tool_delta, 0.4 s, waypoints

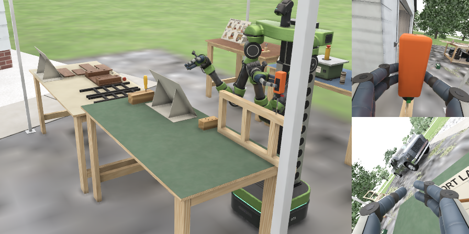R 84 647 2477, -70 6 -71, -47 71 52, 12, tips 0 -15 146, 12 14 147, -12 14 147. L 515 585 1854, 62 12 -78, -78 -3 -63, 35, tips 0 27 145, 12 -25 146, -12 -25 145. Base. Camera 1815, 0 38 92, 100 0 0

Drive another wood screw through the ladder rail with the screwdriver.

R499500501500500500501t500500500i500501500m500500500 L488502502499499501485t500463481i500529489m500527490 B500500500
